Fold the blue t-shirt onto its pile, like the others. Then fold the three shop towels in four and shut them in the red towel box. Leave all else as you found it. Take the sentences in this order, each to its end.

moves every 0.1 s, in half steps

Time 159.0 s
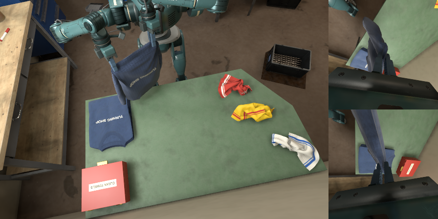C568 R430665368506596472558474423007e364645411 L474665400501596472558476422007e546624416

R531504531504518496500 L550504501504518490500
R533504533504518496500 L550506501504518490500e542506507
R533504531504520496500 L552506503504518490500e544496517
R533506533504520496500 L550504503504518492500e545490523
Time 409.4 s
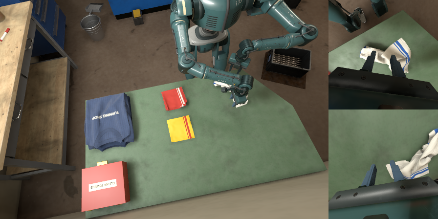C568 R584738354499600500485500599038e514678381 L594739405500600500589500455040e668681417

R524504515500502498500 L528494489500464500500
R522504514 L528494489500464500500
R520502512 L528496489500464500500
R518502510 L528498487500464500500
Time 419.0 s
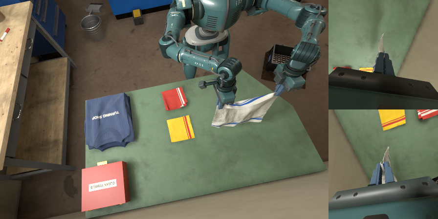C568 R547678322503598480484520597009e494648382 L611679332503598480516480403002e646645406

hold
hold
L500500500
hold
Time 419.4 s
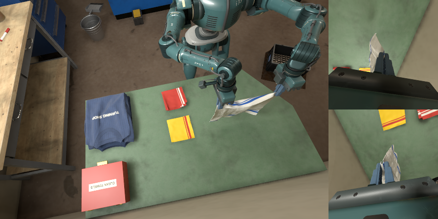C568 R547678322503598480484520597009e494648382 L611679332503598480516479404002e646645406

hold
hold
hold
hold
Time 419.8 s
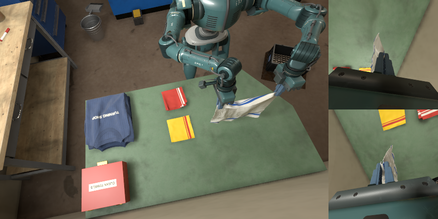C568 R547678322503598480484520597009e494648382 L611679332503598480516479404002e646645406

hold
hold
hold
hold
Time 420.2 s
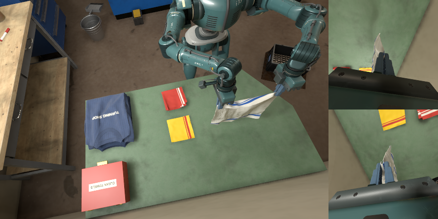C568 R547678322503598480484520597009e494648382 L611679332503598480516479404002e646645406

hold
hold
hold
hold
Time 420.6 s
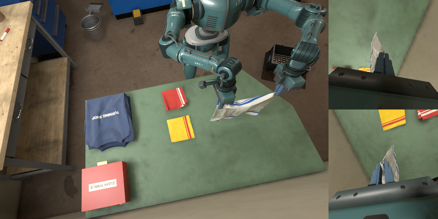C568 R547678322503598480484520597009e494648382 L611679332503598480516479404002e646645406

hold
hold
hold
hold
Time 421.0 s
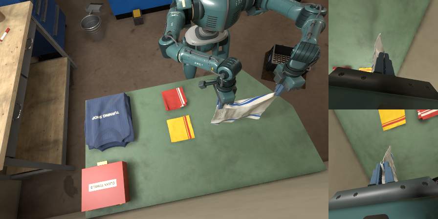C568 R547678322503598480484520597009e494648382 L611679332503598480516479404002e646645406

hold
hold
hold
hold
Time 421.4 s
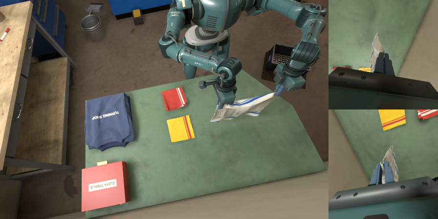C568 R547678322503598480484520597009e494648382 L611679332503598480516479404002e646645406

hold
R502510484498500500500 L504510482498502500500
R503524466494500500500 L507522464496502500500
R503540456492500498500 L509538456492500498500
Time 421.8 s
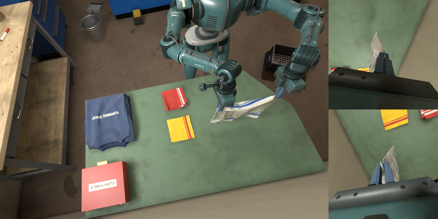C568 R547680318503597478484522596009e496650382 L612682329503598478516478404002e644646405

R503550458492500498500 L509550458490500498500
R500556482 L506556482e510522498
R498558512 L500558512
R493558538500500500500 L495558540502500500500
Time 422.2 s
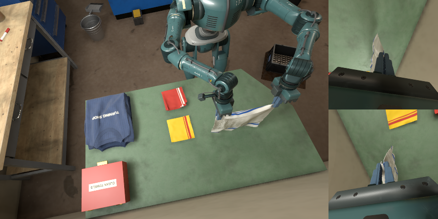C568 R548692314504597475484526595009e494656381 L613694325504597474516474405002e646651404

R491556552502500500500e446524509 L491558554504500500500
R491554556504500500500 L491558556
R491554554 L493554554504500502500
R491552552 L493552554
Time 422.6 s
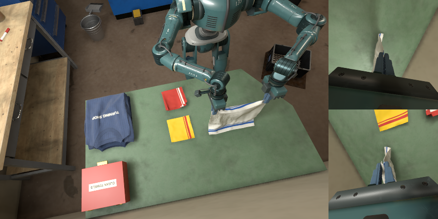C568 R546705326504597476484524596009e483662383 L611706337504597476516476404002e656658408

R491550554502500500500 L491552554e532514517
R491550556504500500500 L489550556502500500500e528516515
R491548556 L491548556e526520515
R491548556 L491550558502500500500e524522515
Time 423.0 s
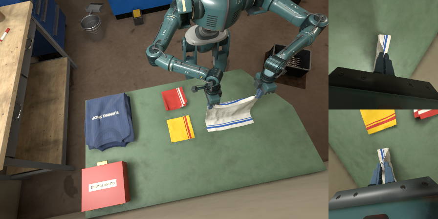C568 R544716338504597477484523596009e475666386 L609717349504597477516477404002e663662412

R491550558502500502500 L491550558504502500500e520522514
R489546558 L491546558e518518512
R489548558504500500500 L491548558502500500500
R491548556 L489548556
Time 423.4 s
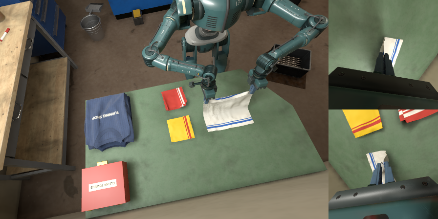C568 R541727351503598479484521596009e469672389 L607728362503598479516479404002e667666415

R491550556 L491550554502500500500
R491552556502500502500 L491552556
R491550554504500502500 L491550556504500502500
R491552556e486518512 L491552554
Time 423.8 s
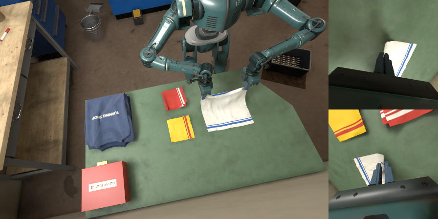C568 R540738364503598481484520597009e465677392 L605739375503598481516480403002e670672417

R491552556502498500500e484520514 L491552554
R489550556e486522514 L491550556502500500500
R491550556502500500500e490522512 L491548556
R491546558504500500500 L491546556502500500500
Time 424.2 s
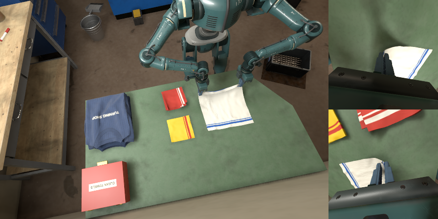C568 R538749376503598482484518597009e463681395 L603750387503598482516482403002e671678419

R489544560 L489546558504500500500
R489544562504500500500 L489542562504500502500
R489540562506500502500 L489538562506502502500
R491530550 L493528550
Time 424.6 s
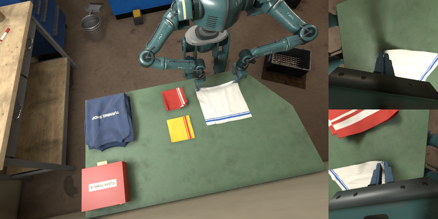C568 R535759390503599485484515598009e461687399 L601760400502599485516485402002e671685421

R495518534502500500500 L495520534504500500500e496510500
R496510518502500500500 L496510516
hold
hold
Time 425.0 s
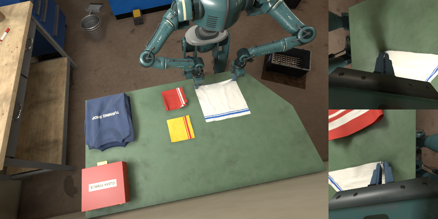C568 R534761394502599486484514598009e460689400 L600762405502599487516486402002e670687421

L500500500
hold
L500500500500500500510
R500500500502500500500 L500500502500500500505
R500500502502500500505 L500500502502500500507
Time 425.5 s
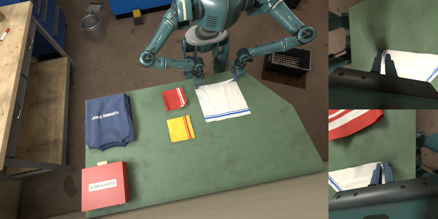C568 R534761394502599487484514598009e460689400 L600762405502599486516486402011e670687421

R500500504504500502500 L500500504504500500500
R498500506506500502515 L498500504506500502515
R498500508506500500500 L498502508506500502500
R498500510506500500525 L500502510506500500511
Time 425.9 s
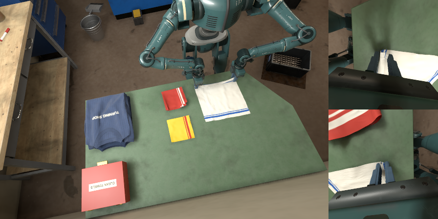C568 R534761395502599490484510598011e460689399 L600763406501599490516490402024e670687421

R498502512506500502500 L498500512506500500500
R498502514506500502513 L498500514506500502504
R496500520508500502500 L496500520508500502500
R497500524510500502500 L497500524512500502500
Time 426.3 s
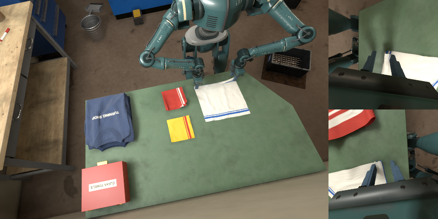C568 R534762398501600495484505598038e460689400 L600763409501600495516495401037e671687422

R497500528512500502500 L495498528512500502500
R495496530512500502503 L495496528512500502504
R496482522510500502500 L496482522510500502500
R498466514 L498466514
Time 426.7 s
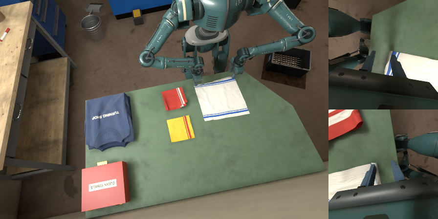C568 R533760405499600504483496599041e460689400 L598761415499600504516504401041e671687422

R500452506502500500500e494474494 L500452506
R500446500e496468492 L502448502
R502452490500500500500 L502454492
R504462482498500500500 L504464484498500498500
